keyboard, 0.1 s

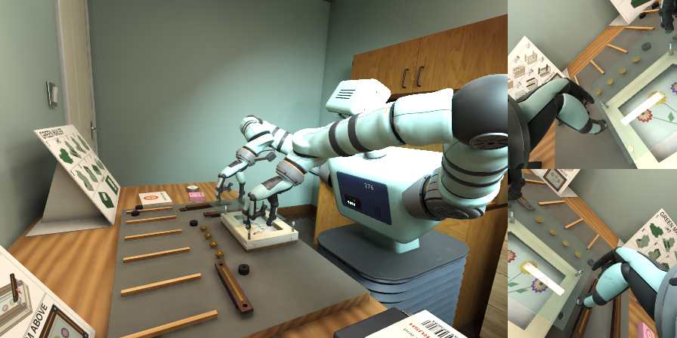R -58 222 691, 3 100 -9, -90 -2 -44, 37, tips 8 5 104, 11 72 105, 5 37 61. L 23 222 524, -6 99 8, 90 1 44, 24, tips 11 -15 104, 11 -66 105, 5 -37 59. Base. Camera 1131, 1 19 98, 100 -5 0

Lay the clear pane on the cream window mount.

R> d10 w4 z2 L> d10 w4 z6 thumb 0 2 0 index 0 -2 0 middle 0 0 -1
